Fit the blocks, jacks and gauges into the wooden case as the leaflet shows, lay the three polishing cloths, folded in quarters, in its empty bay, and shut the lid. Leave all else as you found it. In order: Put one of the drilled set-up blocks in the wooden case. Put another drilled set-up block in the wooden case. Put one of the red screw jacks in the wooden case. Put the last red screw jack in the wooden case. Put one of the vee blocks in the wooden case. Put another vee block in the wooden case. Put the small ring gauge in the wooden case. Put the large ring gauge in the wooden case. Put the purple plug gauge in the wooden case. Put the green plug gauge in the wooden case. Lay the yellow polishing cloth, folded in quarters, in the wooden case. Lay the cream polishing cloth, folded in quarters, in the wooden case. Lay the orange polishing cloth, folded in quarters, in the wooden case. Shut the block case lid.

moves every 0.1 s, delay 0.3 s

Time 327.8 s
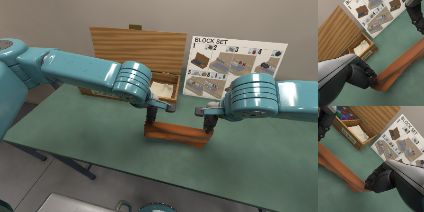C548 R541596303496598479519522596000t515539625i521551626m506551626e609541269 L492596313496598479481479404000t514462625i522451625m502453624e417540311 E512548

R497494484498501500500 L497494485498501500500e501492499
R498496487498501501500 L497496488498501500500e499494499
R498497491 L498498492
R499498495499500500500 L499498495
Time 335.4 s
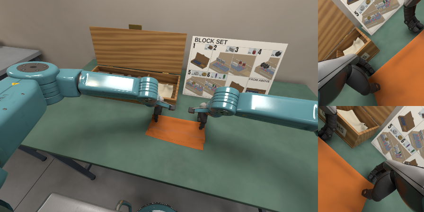C548 R546621327496598482521518596035t515522625i521572625m504572625e604554273 L497621338496598482479482404036t515479625i521428625m504428626e422554312 E512548

R501491501 L500491501
R501488501 L500488500e500490501
R500485500 L500485500
R500483499 L500483499
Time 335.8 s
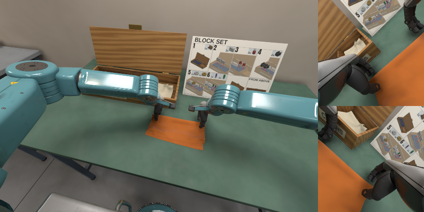C548 R546619328496598483521518596034t515522624i521571625m504572625e604553273 L497619339496598482479482404035t515478624i521428625m505428626e422552312 E512548

R500484499 L500484498
R500490499 L500490500
L500496500
L500500500
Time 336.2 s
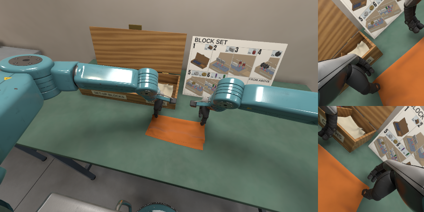C548 R546612328496598483521518596034t515522624i521571625m504572625e605549273 L497613338496598482478482404035t515478624i521428625m505428626e422548313 E512548

hold
hold
R501499499 L501500499501502500500
R503498498501500500500 L502499498501504500500
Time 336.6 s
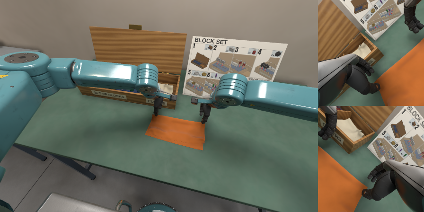C548 R546611328496598483521518596034t515522624i521571625m504572625e605549272 L498611338496598482479482404035t515478624i521428625m505428626e422548313 E512548

R506497496 L503498497501508500500
R508496494501500499500 L504497495501511500500
R510495492501500499500 L505496494502514500500
R512494490502500499500 L506496493502516499500
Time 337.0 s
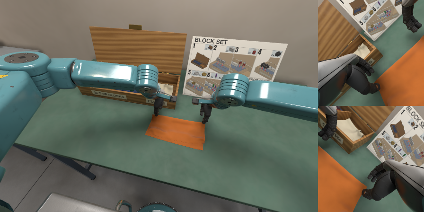C548 R547610327496599483521517596034t515522624i521571625m504572625e606548271 L498610338495599484473483405035t515478624i521428625m505428626e421548313 E512548

R513493489 L506496492502516499500
R513493490501500500500 L507495492502517499500
R513494490502500500500 L507495493502517498500e495495499
R513494490 L506495493502517498500
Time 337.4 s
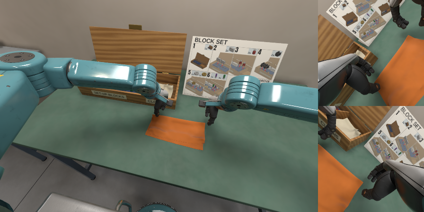C548 R552607323497599486521514597034t515522624i521571625m504572625e611547267 L500609335493599488452486413035t515478624i521428625m505428626e420547312 E512548

R513493490501500499500 L506496492502517498500
R513493490501500499500 L507496492501517498500
R513494490502500500500 L507496492501517498500
R513494490502500500500 L506497493501517498500
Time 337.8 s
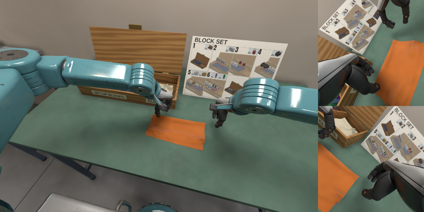C548 R558604319498599488521512597034t515522624i521571625m504572625e616546261 L503607332493599493432490428035t515478624i521428625m505428626e417546312 E512548

R512494490 L507499493501517498500
R512494489501500499500 L507502493501516499500
R513494489502500499500 L508504493501517499500
R514495489 L509505494500517498500
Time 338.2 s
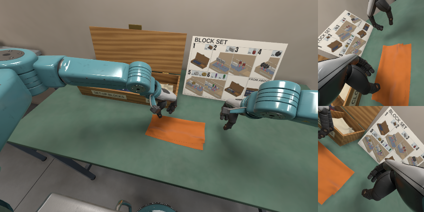C548 R563602315498600491521509597034t515522624i521571625m504572625e621545255 L506605329494600497415493447035t515478624i521428625m505428626e416546311 E512548

R513495489501500500500 L509506494500517498500e506500502
R513496490502500500500 L509506494500517499500
R513496489 L509506494500517499500
R513496489501500499500 L508507493500517498500
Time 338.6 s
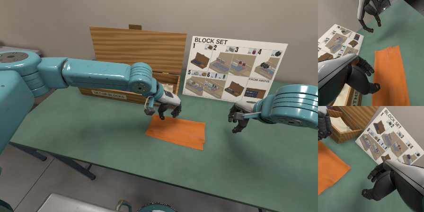C548 R569599310499600493522507597034t515522624i521571625m504572625e625544247 L510608326495600499405495470035t515478624i521428625m505428626e418547312 E512548

R513496489501500499500 L508506493500517498500
R513496489502500499500 L509506494500517498500
R514495489 L509506494500517499500
R513495489501500500500 L508508494500517499500
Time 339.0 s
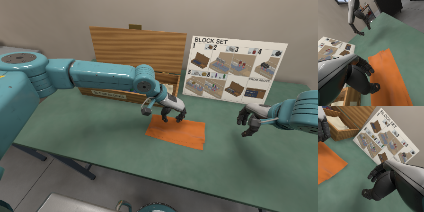C548 R574598305499600496521504598034t515522624i521571625m504572625e629543239 L514610323497600500400497494035t515478624i521428625m505428626e421549312 E512548

R513496489502500500500 L507514494500515499500
R513496490 L506519496500512499500
R511497491 L503520498
R508498493501500500500 L501517499500502500500
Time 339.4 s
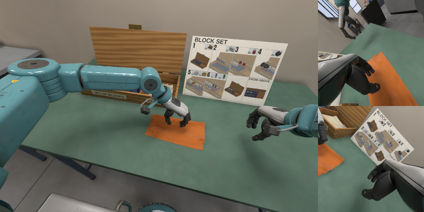C548 R580596301500600499521501598034t515522624i521571625m504572625e631543229 L517614321499600500402499518035t515478624i521428625m505428626e426554313 E512548

R506498495 L500512500
R504499497 L500508500e501501500
hold
hold
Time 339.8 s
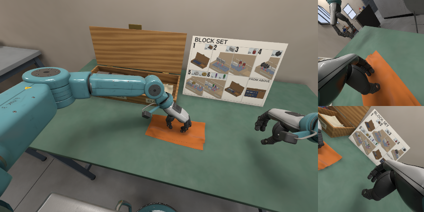C548 R584594297500600500522500598034t515522624i521571625m504572625e633543223 L518621320499600500403499524035t515478624i521428625m505428626e428558312 E512548

hold
hold
L500502500
L500503500
L500504500
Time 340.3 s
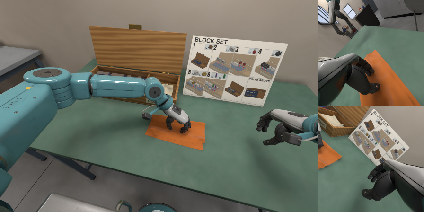C548 R584594297500600500521500598034t515522624i521571625m504572625e633543222 L518622320499600500403499524035t515478624i521428625m505428626e428558312 E512548

L500505500
L499505500m499500500
L499505500
hold
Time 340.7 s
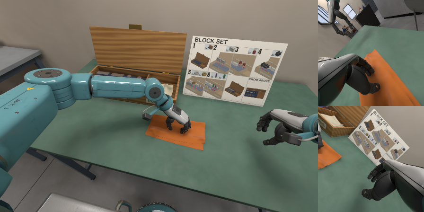C548 R584594297500600500522500598034t515522624i521571625m504572625e633543222 L518623320500600500403500524034t515478624i521429625m505429625e428559313 E512548

hold
Lt500495500i500505500m500505500
hold
Lt500495500m500505500
L499504500t500495500i500505500m500505500
Lt500495500m500505500
Lt500495500i500505500m500505500
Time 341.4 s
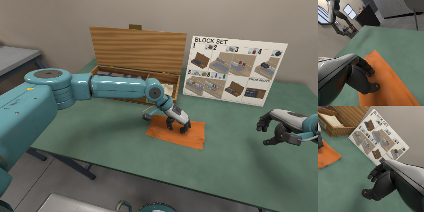C548 R584594297500600500521500598034t515522624i521571625m504572625e633543222 L518623320500600500403500524027t515475625i521433625m504433625e428559312 E512548

Lt500495500i500505500m500505500
L499505500t500495500i500505500m500505500
Lt500494500i500505500m500505500
L499504500t500494500i500505500m500505500
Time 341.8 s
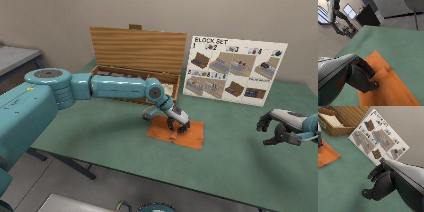C548 R584594297500600500521500598034t515522624i521571625m504572625e633543222 L518623320500600500403500524017t515470625i521438625m504439625e428559312 E512548

Lt501494500i500505500m500505500
Lt501493499i500505500m500505500
Lt501493499i500505500m500505500
Lt500497499i500506499m500506499
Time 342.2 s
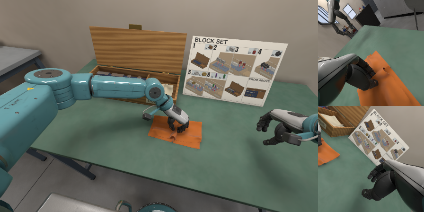C548 R584594297500600500522500598034t515522624i521571625m504572625e633543222 L518623320500600501403499524006t514465625i521444625m504445625e428558313 E512548

Li500507498m500501499
Lt501483494i499510496m501505497
Lt503470488i498517492m501509495
Lt505460480i498523487m501513493
